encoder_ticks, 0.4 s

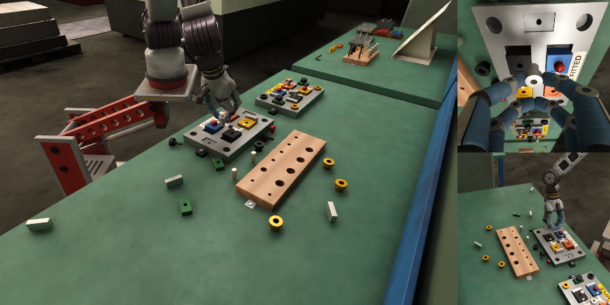R joints 65 25 118 24 51 134, 533 -357 104, 21 29 -93, -81 59 1, 17, tips 19 -16 146, 18 17 147, -18 6 142, -18 -5 142. Torso joints 414. Base. Camera 553 -1070 503, -1 79 -61, 100 3 2
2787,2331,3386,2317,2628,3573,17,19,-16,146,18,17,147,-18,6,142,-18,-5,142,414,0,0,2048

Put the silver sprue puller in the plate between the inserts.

2723,2328,3462,2371,2547,3573,2,19,4,137,18,-12,133,-18,-9,134,-18,10,134,414,0,0,2048
